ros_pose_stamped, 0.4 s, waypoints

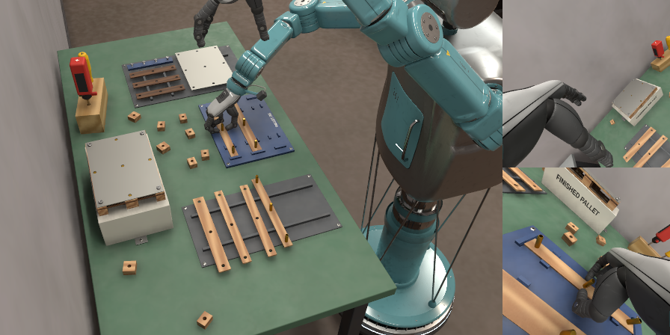R 592 -213 1, -2 7 -100, 98 18 0, 9, tips 18 29 107, 18 62 108, 7 45 63. L 606 144 535, 7 0 -100, -100 0 -7, 96, tips 15 12 123, 21 -106 124, 4 -106 125. Base. Camera 732 961 1016, -14 -70 -70, -98 19 0
right_pose: {position: {x: 0.5924, y: -0.2131, z: 0.0010}, orientation: {x: -0.641, y: -0.766, z: -0.022, w: 0.028}}
right_gripper: {position: 0.0094}
right_thumb: {thumb_x: 0.0180, thumb_y: 0.0290, thumb_z: 0.1069}
right_index: {index_x: 0.0179, index_y: 0.0621, index_z: 0.1083}
right_middle: {middle_x: 0.0066, middle_y: 0.0447, middle_z: 0.0627}
left_pose: {position: {x: 0.6058, y: 0.1445, z: 0.5348}, orientation: {x: -0.706, y: 0.708, z: -0.024, w: 0.026}}
left_gripper: {position: 0.0960}
left_thumb: {thumb_x: 0.0152, thumb_y: 0.0120, thumb_z: 0.1231}
left_index: {index_x: 0.0212, index_y: -0.1057, index_z: 0.1242}
left_middle: {middle_x: 0.0041, middle_y: -0.1062, middle_z: 0.1253}
base: {forward: 0.0000, left: 0.0000, turn_left: 0.000}

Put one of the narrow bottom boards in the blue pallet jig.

right_pose: {position: {x: 0.5907, y: -0.2076, z: 0.0123}, orientation: {x: -0.641, y: -0.767, z: -0.021, w: 0.029}}
right_gripper: {position: 0.0200}
right_thumb: {thumb_x: 0.0170, thumb_y: 0.0205, thumb_z: 0.1068}
right_index: {index_x: 0.0170, index_y: 0.0728, index_z: 0.1082}
right_middle: {middle_x: 0.0066, middle_y: 0.0437, middle_z: 0.0667}
left_pose: {position: {x: 0.6059, y: 0.1445, z: 0.5347}, orientation: {x: -0.706, y: 0.708, z: -0.024, w: 0.026}}
